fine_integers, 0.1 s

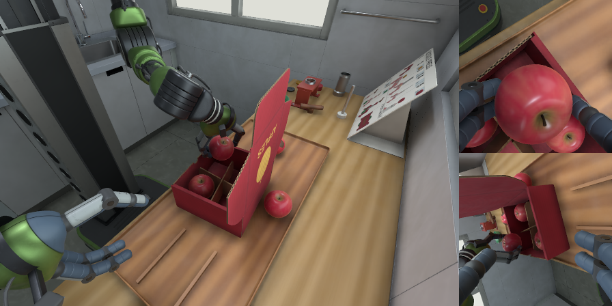R 573 -268 221, 24 77 -59, -17 -56 -81, 79, tips 0 -49 146, 12 47 147, -12 47 146. L 547 62 126, -9 28 -96, 69 71 14, 62, tips 0 39 145, 12 -40 147, -12 -40 146. Base. Camera 787 -343 528, -35 66 -67, 88 47 1
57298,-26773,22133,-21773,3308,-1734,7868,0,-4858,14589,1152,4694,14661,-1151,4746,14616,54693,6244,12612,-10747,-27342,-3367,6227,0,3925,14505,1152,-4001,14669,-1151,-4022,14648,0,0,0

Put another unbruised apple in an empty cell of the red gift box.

57357,-26793,22095,-21783,3289,-1715,7843,0,-4852,14595,1151,4749,14621,-1152,4751,14617,54208,6050,11473,-9160,-26125,-2607,4783,0,2321,14220,1151,-2623,14481,-1152,-2647,14461,3,1,0
